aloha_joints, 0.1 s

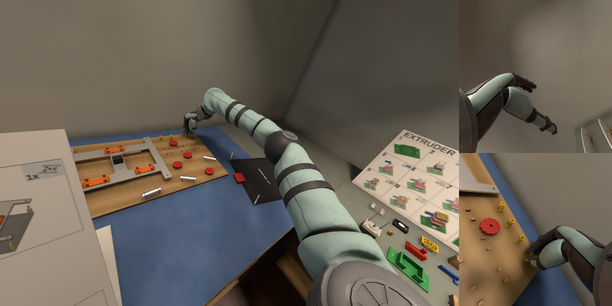R joints 99 65 -70 50 116 -67 10, 760 -369 34, -1 0 -100, 97 25 -1, 3, tips 13 31 104, 20 46 105, 5 47 105. L joints 90 122 -37 113 84 -57 67, 556 429 355, 69 13 -71, -70 -12 -70, 79, tips 12 7 104, 18 -85 106, 3 -85 105. Torso joints 93. Base. Head -42 20. Camera 251 -62 378, 54 -63 -56, -63 -74 23
[1.572, 2.123, -0.652, 1.976, 1.467, -0.992, 1.161, 0.98, 0.012, 0.007, 0.104, 0.018, -0.085, 0.106, 0.003, -0.085, 0.105, 1.736, 1.130, -1.219, 0.873, 2.018, -1.163, 0.179, 0.03, 0.013, 0.031, 0.104, 0.020, 0.046, 0.105, 0.005, 0.047, 0.105, 0.093, 0.000, 0.000, 0.000, -0.732, 0.349]

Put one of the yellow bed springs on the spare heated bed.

[1.572, 2.123, -0.652, 1.976, 1.467, -0.992, 1.161, 0.98, 0.012, 0.007, 0.105, 0.018, -0.085, 0.105, 0.004, -0.085, 0.105, 1.736, 1.130, -1.219, 0.873, 2.018, -1.163, 0.179, 0.00, 0.013, 0.036, 0.103, 0.019, 0.045, 0.105, 0.005, 0.044, 0.105, 0.093, 0.000, 0.000, 0.001, -0.731, 0.349]
